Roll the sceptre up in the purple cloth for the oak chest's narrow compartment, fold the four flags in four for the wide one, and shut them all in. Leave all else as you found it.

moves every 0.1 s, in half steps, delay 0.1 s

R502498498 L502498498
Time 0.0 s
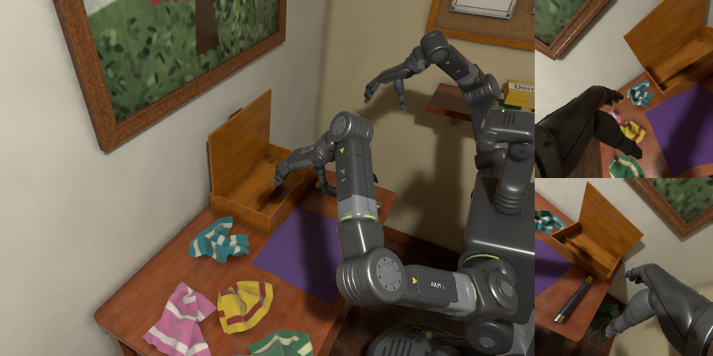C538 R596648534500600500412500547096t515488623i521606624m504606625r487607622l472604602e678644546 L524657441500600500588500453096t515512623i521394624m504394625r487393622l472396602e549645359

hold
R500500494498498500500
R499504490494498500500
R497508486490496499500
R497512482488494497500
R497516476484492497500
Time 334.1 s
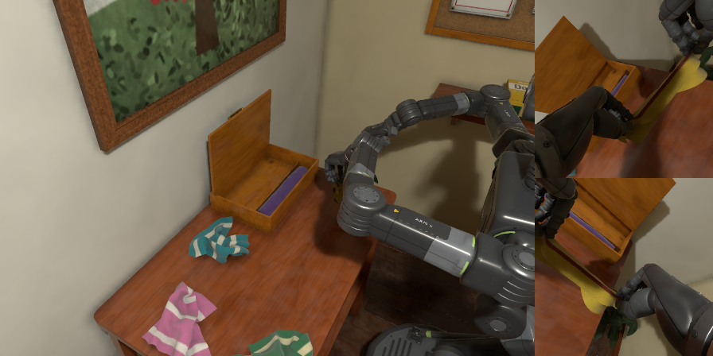C538 R594707547500600500414500551000t515534625i522549625m504548626r488547622l472549609e693656551 L563708511500600501553501415000t516465626i524452625m504450627r487453622l472451610e555654413

R480466475504496498500 L486488471507494490500
R472460466506496496500 L484486463509492489500e479500457
R470456464506496496500 L482484461511490487500e479498455
R470456462506494496500 L482484461511490487500
R472456464506494496500 L484484463511490487500
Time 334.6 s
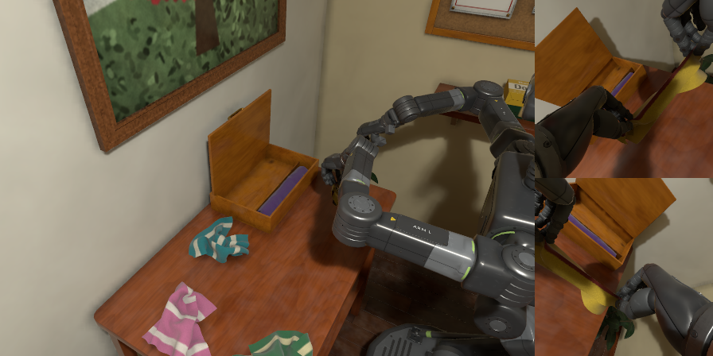C538 R589700541502600504413499549000t515534625i521549625m504548626r488547622l472549609e685652552 L560705505508599507559501419000t516465626i524452625m504450627r487453622l472451610e551654404

R472456464506494496500 L484484463511490487500
R472456464506494496500e452468493 L484484463509490487500
R470456462506494496500e456466493 L484484463509490487500
R470456462506496498500 L484488463511490487500
R470458462506496498500 L484492463511490487500
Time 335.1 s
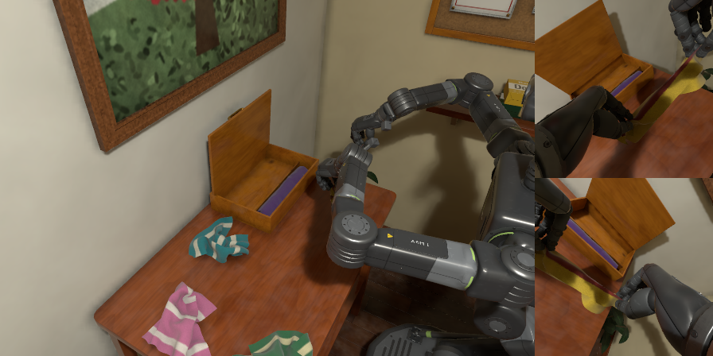C538 R581689533505599510410500544000t515534625i521549625m504548626r488547622l472549609e673645551 L556701496519597518566501425000t516465626i524452625m504450627r487453622l472451610e547656391

R472464462506496498500 L486498465513488487500
R472466462508496498500 L490498471517488485500
R472470462510496499500 L492504473519486485500
R472474460510496501500 L492506473519486485500
R472476460510496501500e457472479 L492508473519486485500
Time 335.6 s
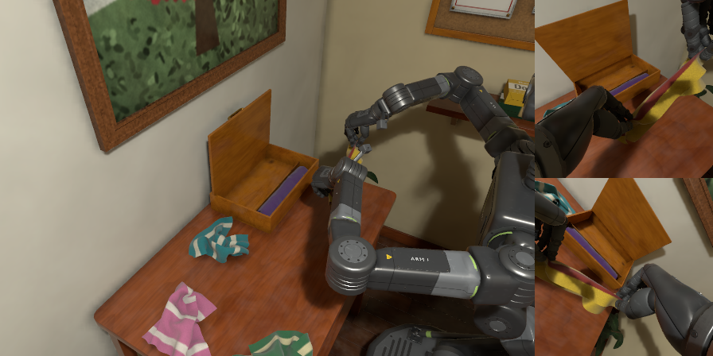C538 R573680523506598517409499541000t515534625i521549625m504548626r488547622l472549609e660638547 L553701489528590533574502433000t516465626i524452625m504450627r487453622l472451610e545661377

R474474460510496501500 L493508476519486485500
R474474462508496500500 L493510476519484487500e503528458
R474476462508496500500 L493510478519484487500
R474476462510496501500 L493512478519486485500
R472474462510496501500 L493512480519486485500
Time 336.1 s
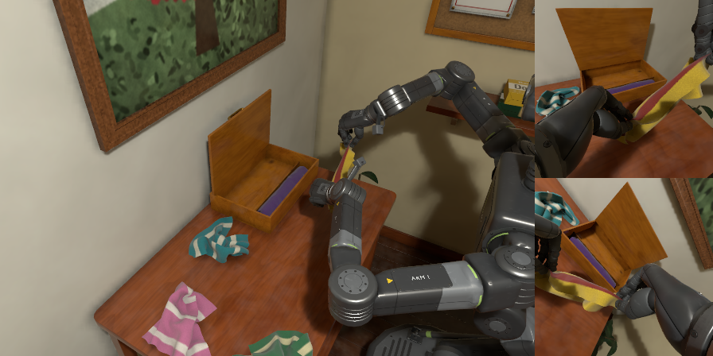C538 R566674514505597525407495537000t515534625i521549625m504548626r488547622l472549609e649632542 L550703483533579552583502444000t516465626i524452625m504450627r487453622l472451610e545669366

R472478462510496501500 L493510480519486485500
R474480462508496498500 L495510482521486487500
R476482462508496498500e462478466 L497512482523486487500
R476486462510498501500e464478466 L497510482523486489500
R476488462510498501500e464482466 L497510484523488491500
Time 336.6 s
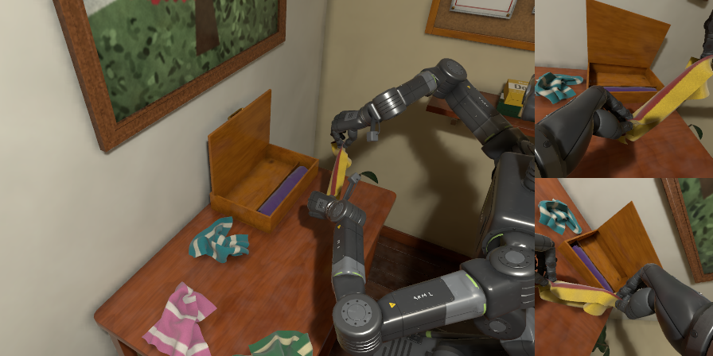C538 R558668504505594533406493534000t515534625i521549625m504548626r488547622l472549609e639626534 L549706479534563570590500456000t515465626i524452625m504450627r487453622l472451610e548681356

R478490465508498500500 L497510488523488491500
R478490465508498500500 L499512490523488489500
R478490467510498501500 L499510490523488489500
R482490471508498500500 L500508492519490491500
R487492479506500500500 L500506494514492495500
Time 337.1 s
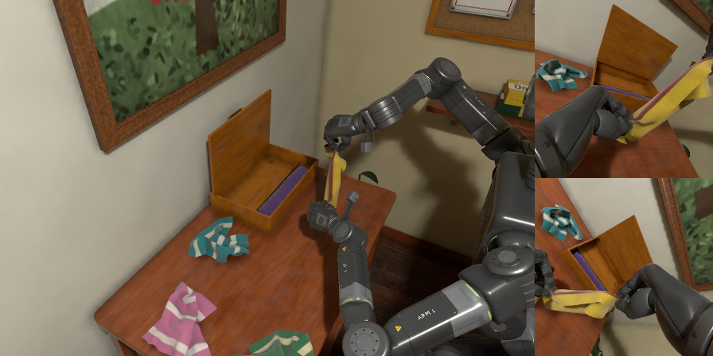C538 R552666495504591541406490531000t515534625i521549625m504548626r488547622l472549609e629623524 L547708476531544584594500466000t515465626i524452625m504450627r487453622l472451610e555694349

hold
R500498498
L502498502500498500500
hold
R504498500
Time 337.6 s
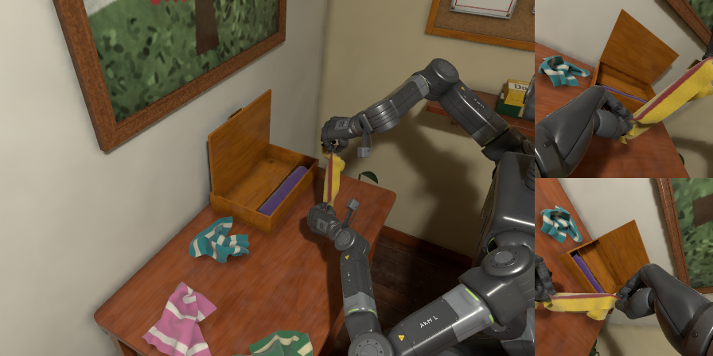C538 R550665493504590544406489531000t515534625i521549625m504548626r488547622l472549609e627622521 L547709476528538588595500470000t515465626i524452625m504450627r487453622l472451610e558699348

hold
hold
R504496502 L504498502
L506498502
R504498502
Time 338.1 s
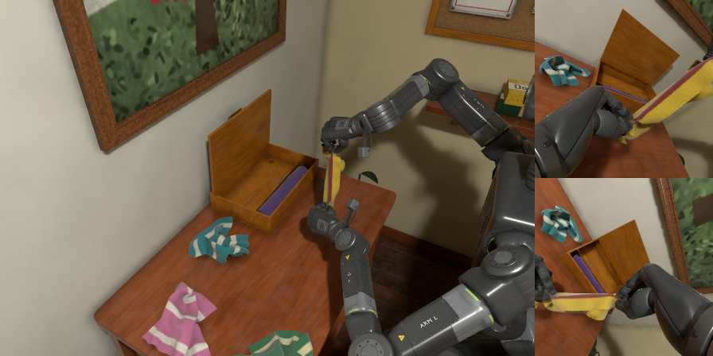C538 R550665493504590544406489531000t515534625i521549625m504548626r488547622l472549609e627622521 L547709476528537588595500470000t515465626i524452625m504450627r487453622l472451610e558699348

hold
hold
hold
Lt502473490i496511495
Lt501484494i497504498m500500498r500493501l499494501
Lt500501498i498489501m499484501r499479502l498483501
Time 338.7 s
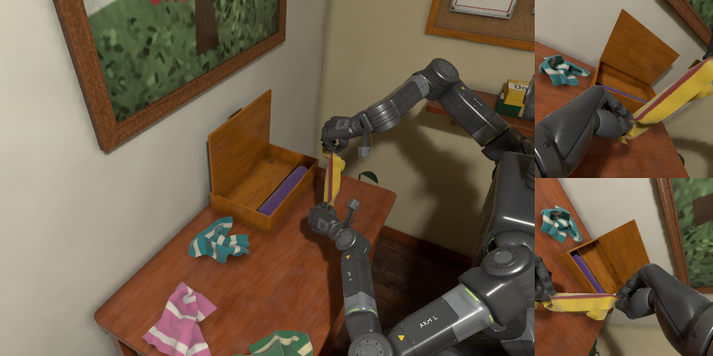C538 R550665493504590543406489531000t515534625i521549625m504548626r488547622l472549609e627622521 L547709476528538588595500470000t515465626i524452625m504450627r487453622l472451610e559700348

Lt500512499i498478501m500481499r499479500l500480500
Lt500516500i498477500m500484499r501486499l501484499
Lm500489498r501492498
Lt500506500i499494499r501495499l501494499
Lm500497500
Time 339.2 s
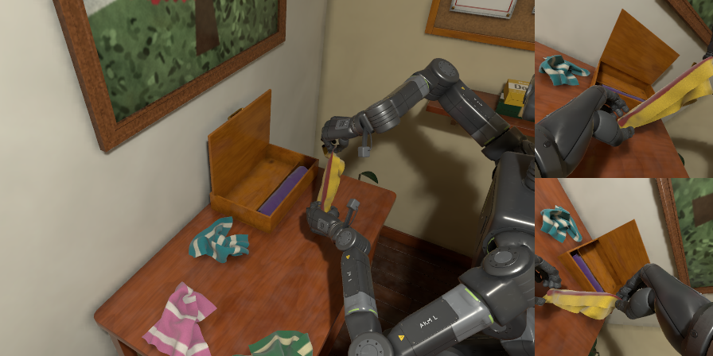C538 R550665493504590543406489531000t515534625i521549625m504549626r488547622l472549609e627622521 L547709476528538588595500470032t515477624i521429626m504431625r487432622l472430610e559700348

hold
hold
hold
hold
hold
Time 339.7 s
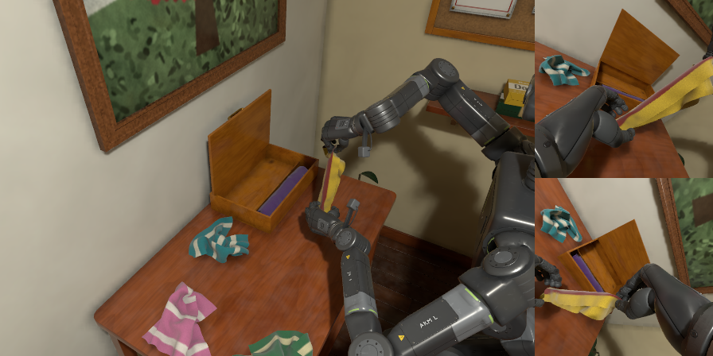C538 R550665493504590543406489531000t515534625i521549625m504549626r488547622l472549609e627622521 L547709476528538588595500470036t515479624i521428625m504428625r488428621l472426609e559700348

hold
hold
hold
hold
L500498494
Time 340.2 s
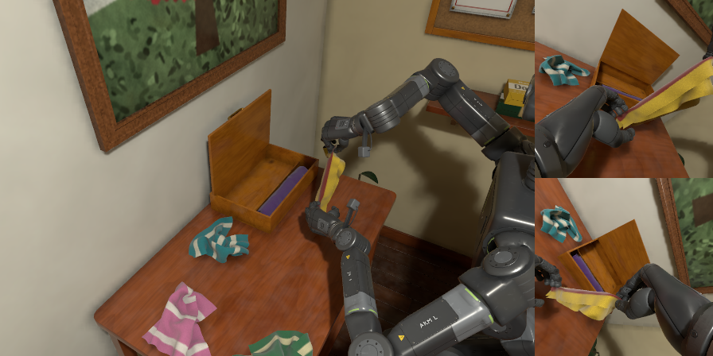C538 R550665493504590543406489531000t515534625i521549625m504549626r488547622l472549609e627622521 L547709476528538588595500470036t515479624i521428625m504428625r488428621l472426609e559700348

L499500486
L495502478502500500500e503492476
L494502470502498500500e506492470
L494502468502498500500e510494469
L494502468502498500500e512494469
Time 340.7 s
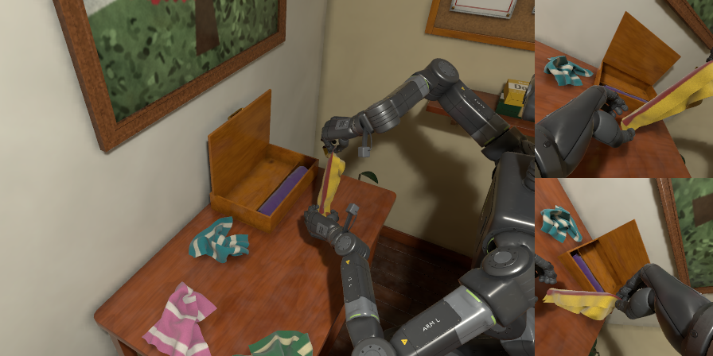C538 R550665493504590543406489531000t515534625i521549625m504549626r488547622l472549609e627622521 L546710471528537589596500470036t515479624i521428625m504428625r488428621l472426609e559698343

L494502470502498500500
L496502470502498498500
L494502468
L494502468502498500500
L495502476
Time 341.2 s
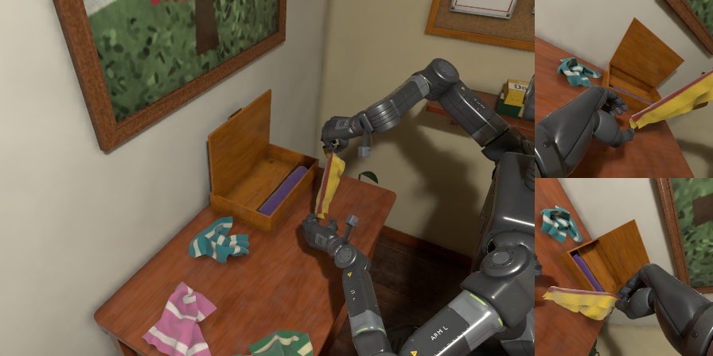C538 R550665493504590543406489531000t515534625i521549625m504549626r488547622l472549609e627622521 L544711463526535590596499472036t515479624i521428625m504428625r488428621l472426609e563697335

L499500484
L500500492
hold
L502498500
hold
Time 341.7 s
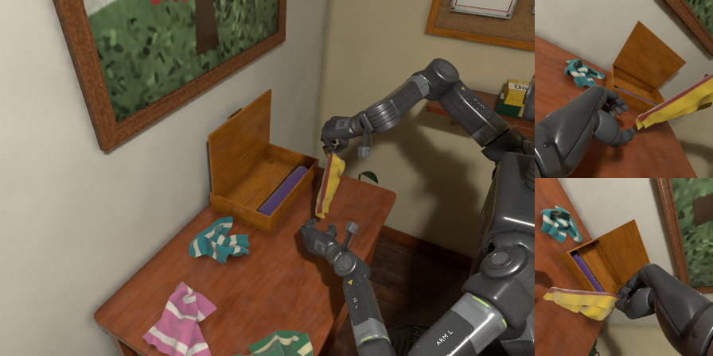C538 R550665493504590543406489531000t515534625i521549625m504549626r488547622l472549609e627622521 L543711459526534590596500473036t515479624i521428625m504428625r488428621l472426609e565696331

hold
hold
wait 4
L504498502t500499500m500501500l500501500
L506502504502494500500i500501500r500503500l500503500
L510504507504488500500t500493499i500502500m500502500
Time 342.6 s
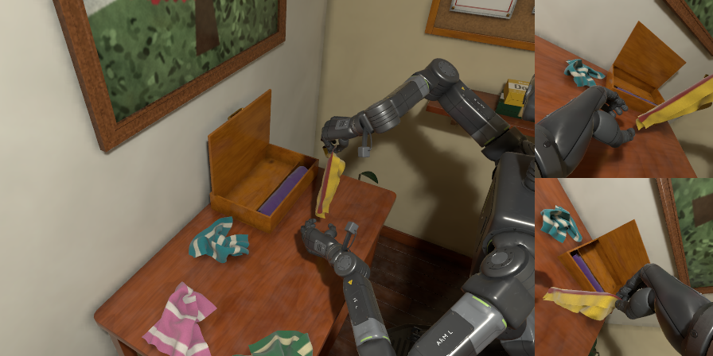C538 R550665493504590543406489531000t515534625i521549625m504549626r488547622l472549609e627622521 L543711459526535590596500473036t515479624i521428625m504428625r488428621l472426609e565696331

L515508509504482500500t500498500i500501500m500502500r500502500
L519510513504478500500t500497500m500501500r500501500
L519514515506474500500t501491498i500505499m500503499e534566530
L519514515506474500500t500501500i500500501m500501500
L517512515506474500500t500494499i500503500m500503500
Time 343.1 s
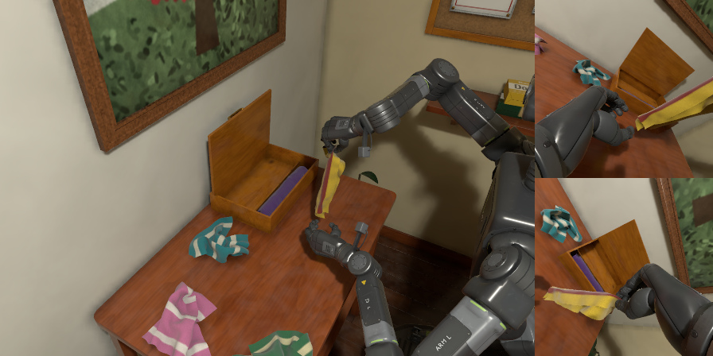C538 R550665493504590543406489531000t515534625i521549625m504549626r488547622l472549609e627622521 L545714461510531595599501489028t515474624i521430625m504430625r488431621l472429609e571709336

L519512515506474500500t499504501i500500501m500500501
L521512515508474500500
L521514515506474502500
L519514515506474500500
L519512515506474500500e547546551
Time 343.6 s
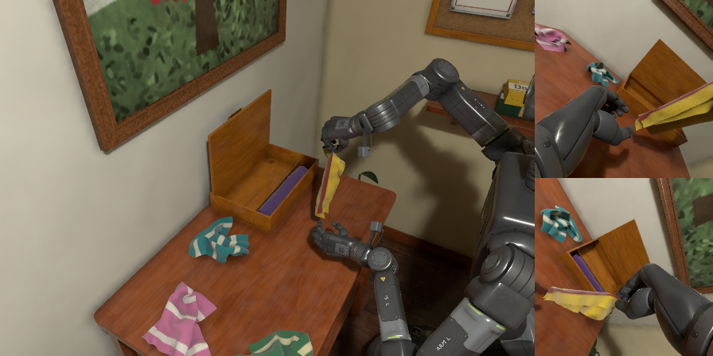C538 R550665493504590543406489531000t515534625i521549625m504549626r488547622l472549609e627622521 L549718465487526596599501513027t515474624i521432626m504431626r488431621l472429609e584726347

L517514515506474500500e547540553
L517514517506474500500e549536553
L513510519506474500500e547530555
L511510521506476500500
R502498500 L502506526504482502500
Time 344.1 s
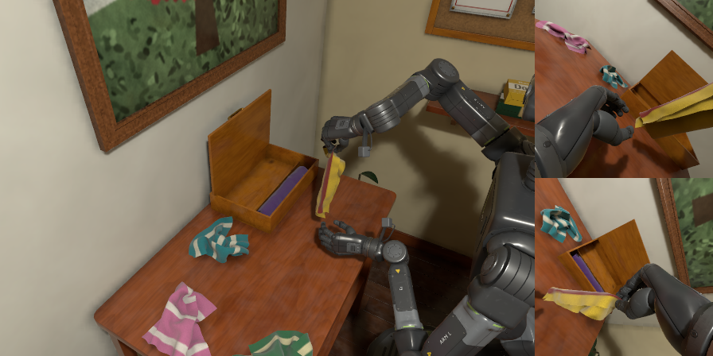C538 R550665493504590543406489531000t515534625i521549625m504549626r488547622l472549609e627622521 L552721469465520591593500536027t515474624i521432626m504431626r488431621l472429609e596736361

L496504530502488502500
L490502531502492500500
L486502531500494500500
L486500531500494500500
L486500529500492500500
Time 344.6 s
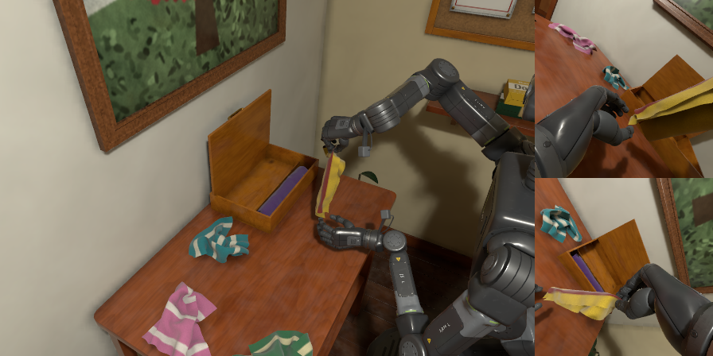C538 R550665493504590543406489531000t515534625i521549625m504549626r488547622l472549609e627622521 L550723477455518587589500546027t515474624i521432626m504431626r488431621l472429609e600738373

L489500523502494500500
L493500516502496500500e495496522
L498500508
hold
hold
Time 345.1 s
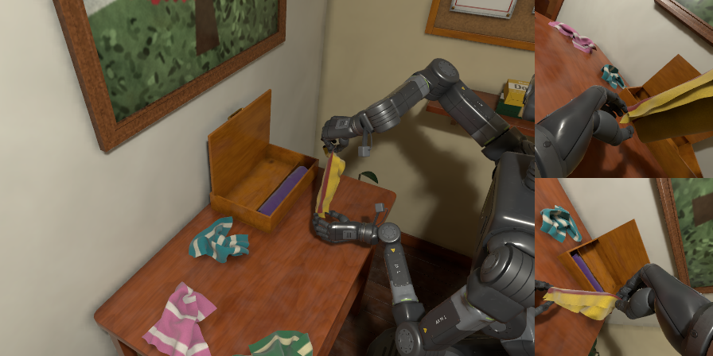C538 R550665493504590543406489531000t515534625i521549625m504549626r488547622l472549609e627622521 L547723482451517585586499550027t515474624i521432626m504431626r488431621l472429609e600738380

L502496498
Lt500498501i500504500m500504500r500502500l500503500
Lt500496501i500506500m500506500r500505500l500505500
Lt500495500i500507499l500505500
Lt500494500i500507500m500506500r500505500l500505500
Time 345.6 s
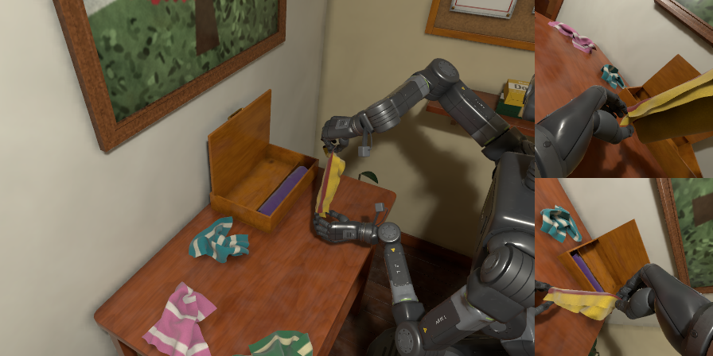C538 R550665493504590543406489531000t515534625i521549625m504549626r488547622l472549609e627622521 L547723482451517585586499550021t515472625i521436626m504436626r488434621l472432609e600738380

Lt500494500i500506500m500506500r500505500l500505500
Lt500495500i500505500m500506500r500505500l500505500
Lt500494500i500506500m500506500r500505500l500505500
Lt500494500i500506500m500506500r500505500l500505500
Lt500494500i500506500m500506500r500505500l500505500
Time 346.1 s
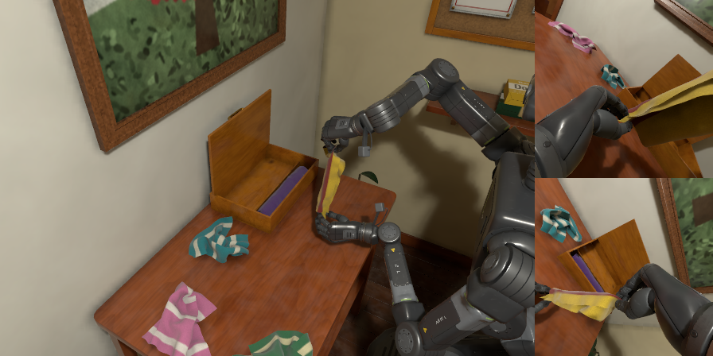C538 R550665493504590543406489531000t515534625i521549625m504549626r488547622l472549609e627622521 L547723482451517585587499550004t515464625i521445626m504444626r488441622l472440609e600738380

Lt500494500i500507499m500506500r500505500l501505500
Lt500493499i500506498m500506499r500505500l501505500
Lt500492499i500506498m500505499r500505500l500505500
Lt500492498m500502499r500507500l500506500
Lt502486494i499510496m500503498
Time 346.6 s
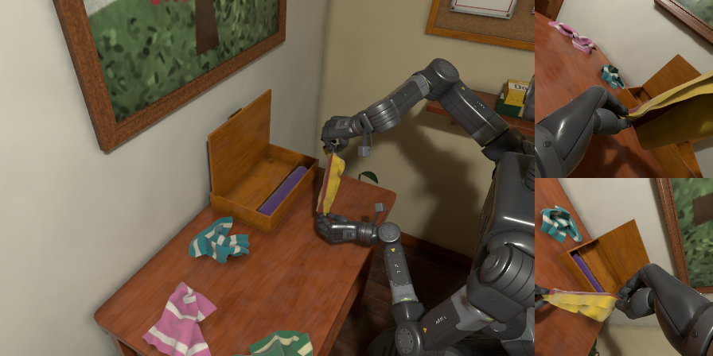C538 R550665493504590543406489531000t515534625i521549625m504549626r488547622l472549609e627622521 L547723482451517585587499550000t514460626i522448626m504452626r488449622l472447609e600738380

Lt503478490i498514494m501505497
Lt503476489i498516494
hold
hold
Lm500505497
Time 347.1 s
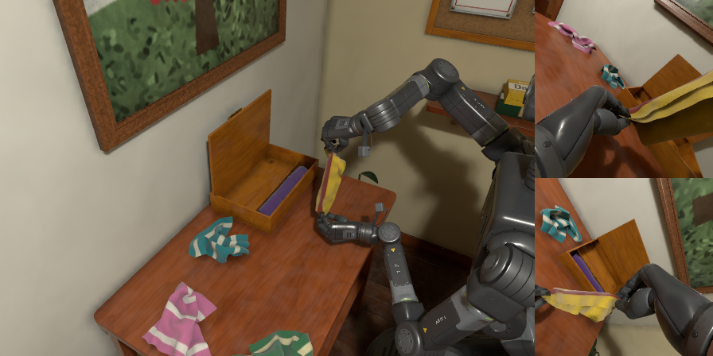C538 R550665493504590543406489531000t515534625i521549625m504549626r488547622l472549609e627622521 L547723483451517585587499550000t514456624i523450626m505453625r488453622l472451609e600738380

hold
hold
hold
hold
hold
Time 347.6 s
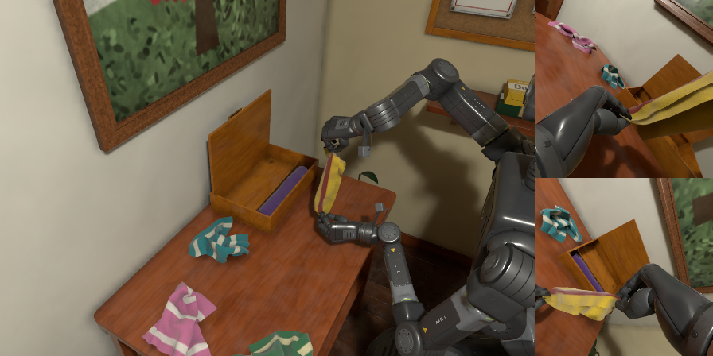C538 R550665493504590543406489531000t515534625i521549625m504549626r488547622l472549609e627622521 L547723482451517585587499550000t514456624i523450626m504453625r488453622l472451609e600738380

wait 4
L500498498
hold
hold
L500498498
hold
L500496498
R504500500498500500500 L498492492496504500500
R506502502496500500500 L495486486490508497500
R506504506494500502500 L491480479486514495500
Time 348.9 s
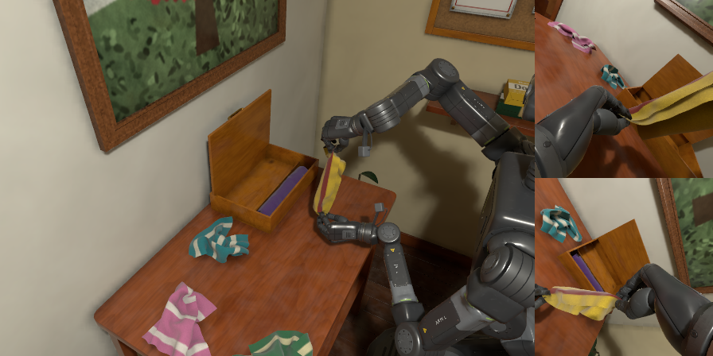C538 R550665493504590543406489531000t515534625i521549625m504549626r488547622l472549609e627622522 L546723482452518586587500549000t514456624i523450626m504453625r488453622l472451609e599738380

R505504508492500504500 L487474475482518495500
R507506510490502503500 L486470471480522495500
R507506508490502501500 L486470471480522493500
R507506508492500502500 L488472473482522493500e442468462
R507506508492500502500 L488472473480522495500
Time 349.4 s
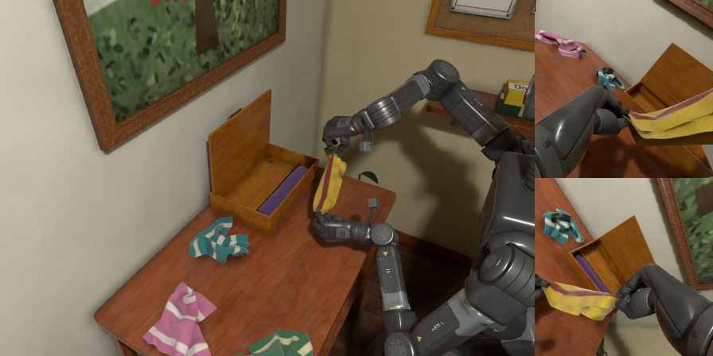C538 R551667495503593536406490533000t515534625i521549625m504549626r488547622l472549609e630625526 L544717476467534588594502534000t514455624i524450626m504453625r488453622l472451609e589734371

R507508510492502504500 L486470473480522495500
R505510508490502503500e513504513 L486470475480520493500
R507512508490502503500e515506515 L487468475478518495500
R507510508488502503500 L489466477476518497500
R508512506486502505500 L489466479476516499500
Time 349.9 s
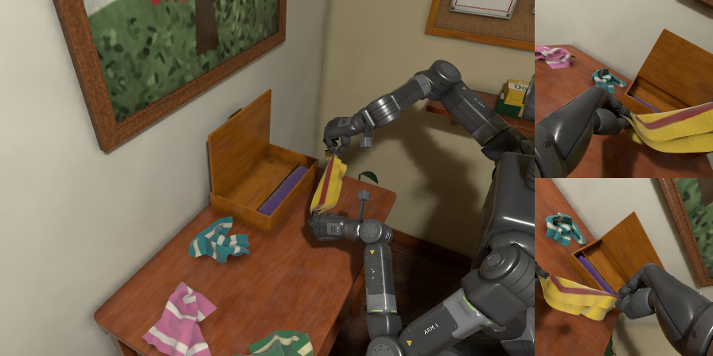C538 R553670498501596528407491534000t515534625i521549625m504549626r488547622l472549609e633627530 L540711469486551585599501516000t514455623i524450626m504452625r488453622l472451609e575723362

R508510506484502505500 L487466481476514503500
R508512506484502507500 L487464483474514502500
R508514506484502507500 L489462483472514502500
R508514506484502507500 L489462483472514502500e458446505
R506514504484502507500 L491464485474514504500e462446506
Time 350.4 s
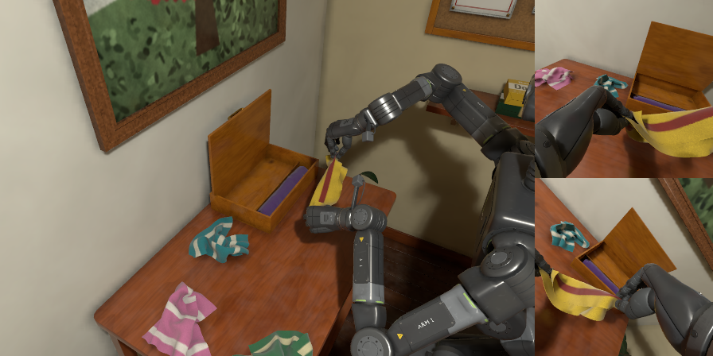C538 R554674499496599514408491537000t515534625i521549625m504548626r488547622l472549609e638632536 L537703464496570572600504502000t513454623i524450626m504452625r488453622l472451609e563711362

R506514504484502507500 L489464485474512504500
R508516504484502505500 L489464483474512502500t504481492
R506516504484504505500 L489462485474514502500
R506516502484504507500 L489464485474514502500
R504516502484502507500 L491464485474512502500
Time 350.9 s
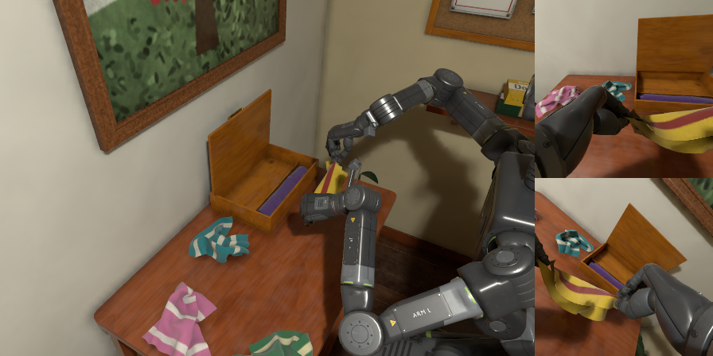C538 R555679500491600499409492541000t515534625i521549625m504548626r488547622l472549609e643638541 L534694459501585553599505489000t514454623i524450626m504452625r488453622l472451609e554698364

R504514500482502507500 L491464487474512504500
R504516498482502507500 L491464489474512504500
R502518496481502509500 L492464494474510504500
R500522492477504511500 L494462496476508505500
R499526488475504513500 L494462498478506507500e483440521
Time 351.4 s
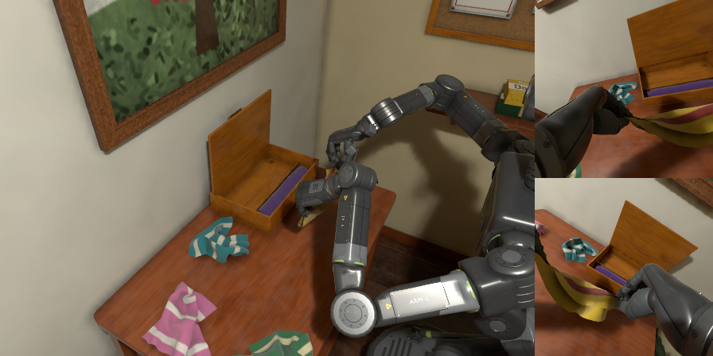C538 R555684499484597483410493544000t515534625i521549625m504548626r488547622l472549609e648645545 L531686455503595531597504477000t514453623i524450626m504452625r488453622l472451609e548686369

R497528482473504512500e513532511 L496464502478504507500e483430515
R493526478473506512500e511530509 L496462502478504507500e487426515
R493526478475506514500 L496462502480504507500e491428515
R493528476475504514500 L496462502480504507500e495430516
R493528478473504512500 L496462504478504507500e499432520
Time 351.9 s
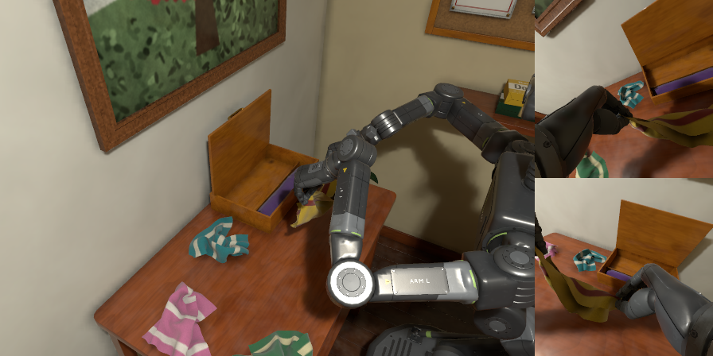C538 R553691494472588462413494550000t515534625i521549625m504549626r488547622l472549609e651654548 L529677455498599510596504471000t514453623i524450626m504452625r488453622l472451609e545668374

R491524477473504512500 L496460506478504507500e501432518
R491526475473504514500 L498466506480506507500e503436516
R492526471473504514500 L498466506480504507500e507436518
R490522469475506514500 L498466506479502509500e511436523
R488520467475506514500 L498468508479500509500e514436527
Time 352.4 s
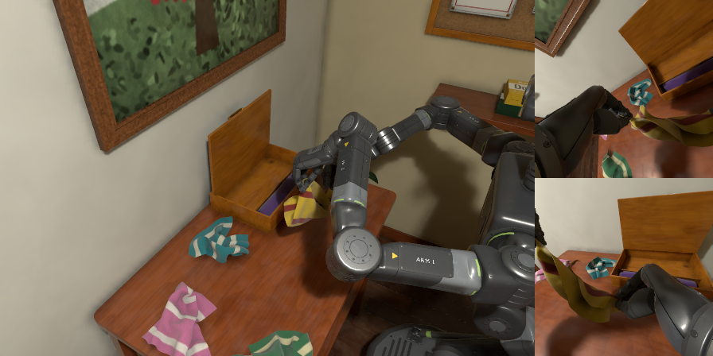C538 R550698487461573444416496554000t515534625i521549625m504549626r488547622l472549609e653666548 L528668456493599491594504467000t514453623i524450626m504451625r488453622l472451609e545650379

R488522465475506514500 L500474508480500507500e516442529
R486520465475508514500 L500474508480500507500e518446529
R486520463475508514500 L499474510479500509500e522444531
R486518465475506514500 L501476510481500509500e522452531
R488514471479506513500 L502480508486500507500e520460525
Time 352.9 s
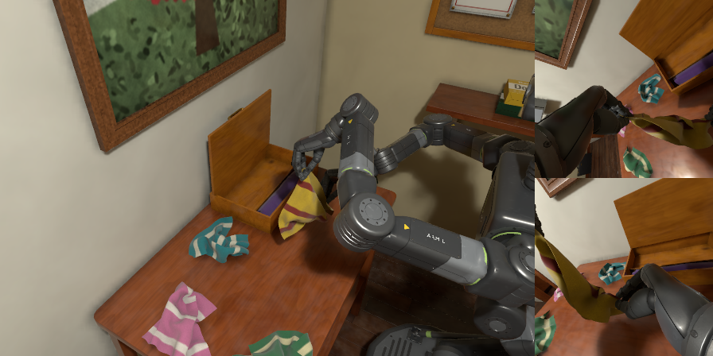C538 R546703478449552432420499559000t515534625i521549625m504549626r488547622l472549609e651682545 L527661458486595471594504466000t514453623i524450626m504451625r488453622l472451609e550635386

R491512477485504509500 L502486504488500503500e515474517
R497504486 L500488500494500502500e509484513
L500494498
hold
hold
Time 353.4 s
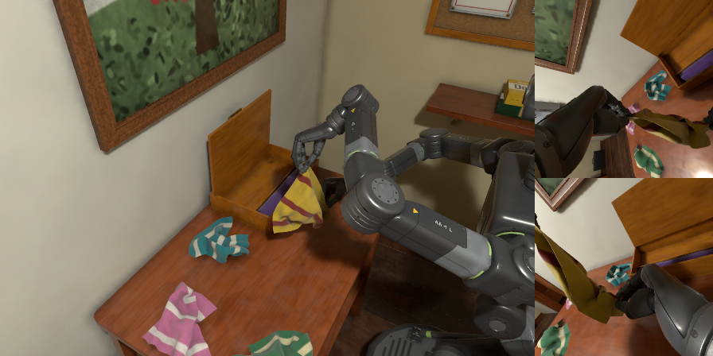C538 R543705473444541428421500562000t515534625i521549625m504549626r488547622l472549609e651691541 L526658459483591463594504466000t514453623i524450626m504451625r488453622l472451609e553628390

hold
hold
R500498498
hold
R500498496
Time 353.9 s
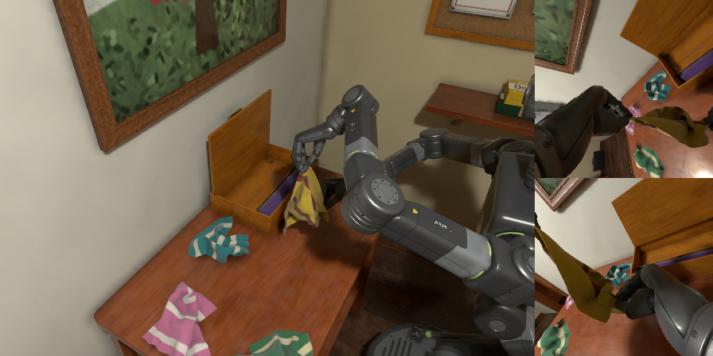C538 R543705473444541428421500562000t515534625i521549625m504549626r488547622l472549609e651691541 L526658459483591463594504466000t514453623i524450626m504451625r488453622l472451609e553628390

hold
R500498498
hold
hold
hold
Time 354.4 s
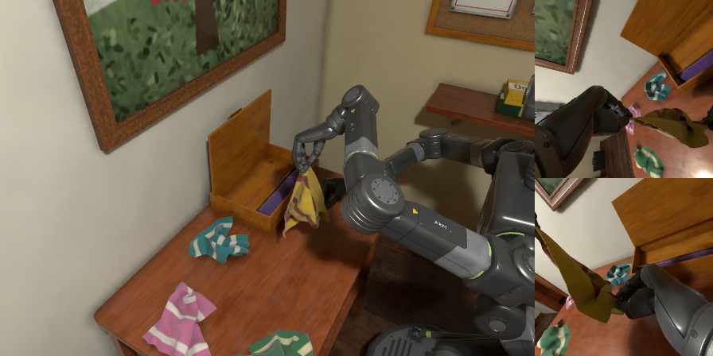C538 R543705473444541428421500562000t515534625i521549625m504549626r488547622l472549609e650691541 L526658459483591463594504466000t514453623i524450626m504451625r488453622l472451609e553628390

hold
hold
hold
hold
hold
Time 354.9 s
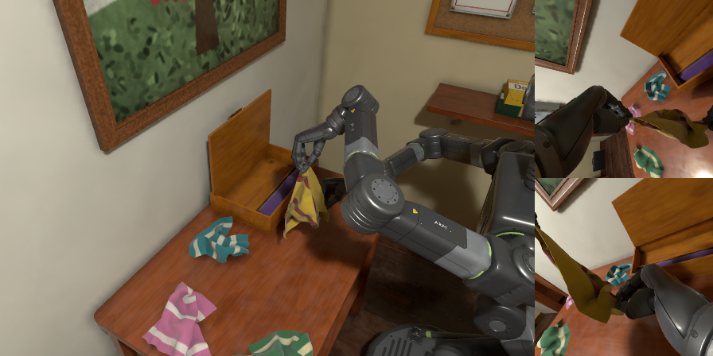C538 R543705473444541428421500562000t515534625i521549625m504549626r488547622l472549609e650691541 L526658459483591463594504466000t514453623i524450626m504451625r488453622l472451609e553628390

hold
hold
hold
hold
hold
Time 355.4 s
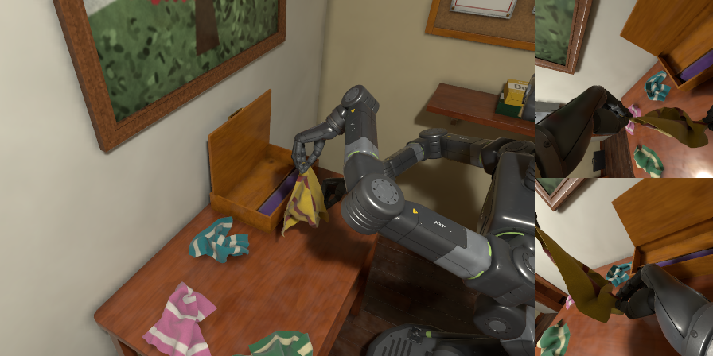C538 R543705473444541428421500562000t515534625i521549625m504549626r488547622l472549609e650691541 L526658459483591463594504466000t514453623i524450626m504451625r488453622l472451609e553628390

Rt502522492i498490496m500494497r500501500l500501500
Rt501510496i499502500m500505499r499508500l497509501
Rt500495499i500516501m500517500r499519501l499516501
Rt501488500i501521501m500521500r500520500l501523500
Rt500485501i501521499m500517500r501513500l502515499
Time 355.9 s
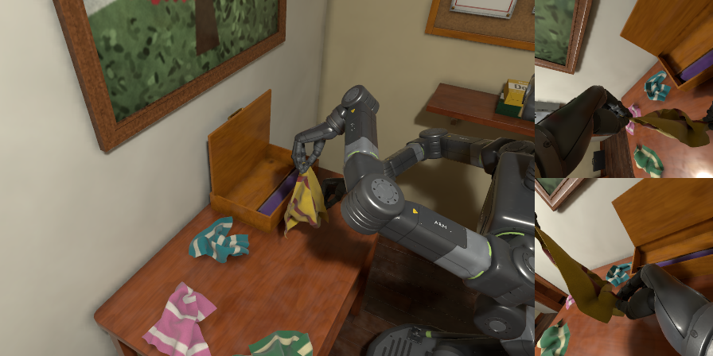C538 R543705473444541428421500562002t515536623i520552626m504554625r487555622l470557610e650691541 L526658459483591463594504466000t514453623i524450626m504451625r488453622l472451609e553628390

Rt500490501i500512499r501509499l501508499
Rt500497500i500504499l501503500
hold
hold
hold
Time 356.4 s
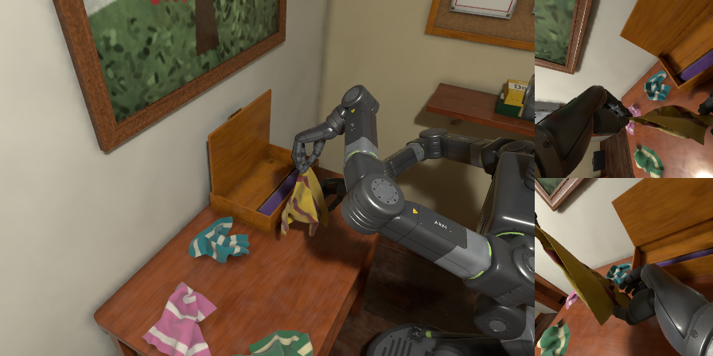C538 R543705473444541428421500562034t515522624i521571625m504571625r488571621l473573610e650691541 L526658459483591463594504466000t514453623i524450626m504451625r488453622l472451609e553628390

hold
hold
hold
hold
hold
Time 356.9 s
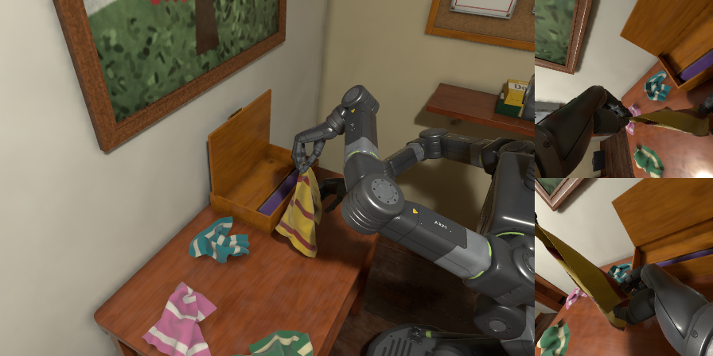C538 R543705473444541428421500562034t515522624i521571625m504571625r488572621l473574610e650691541 L526658459483591463594504466000t514453623i524450626m504451625r488453622l472451609e553628390

hold
R508498500500504502500
R514500501498506502500
R522502503498510502500
R526500506498512504500
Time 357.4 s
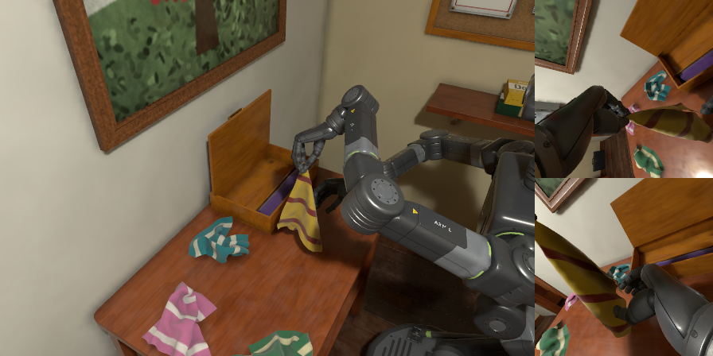C538 R544705473442540429423500563034t515522624i521571625m504571625r488572621l473574610e652693541 L526658459483591463594504466000t514453623i524450626m504451625r488453622l472451609e553628390

R530500506498514504500
R530502506496514504500
R528502506496514504500
R528502506496514504500
R524500505498512502500
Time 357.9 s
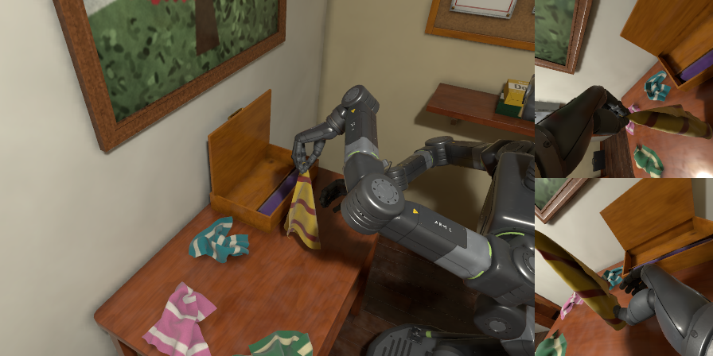C538 R551706476433536436431500572034t515522624i521571625m504571625r488572621l473574610e658700540 L527658459483591463594504466000t514453623i524450626m504451625r488453622l472451609e553628390

R518500503498508502500
hold
R502498498500502502500
hold
hold
